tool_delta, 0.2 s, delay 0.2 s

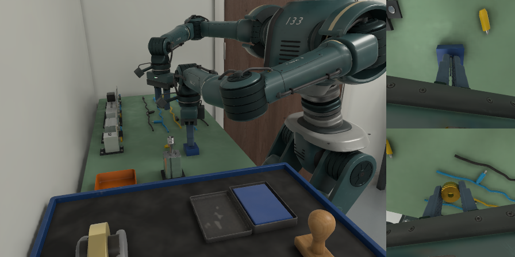R -119 326 1056, -1 100 1, -74 -1 68, 31. L -20 385 863, 0 100 0, 3 0 100, 7. Base. Camera 424, -1 37 93, 100 3 0

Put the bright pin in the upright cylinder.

R500500500500500500469 L500500488500500500493 B500500500
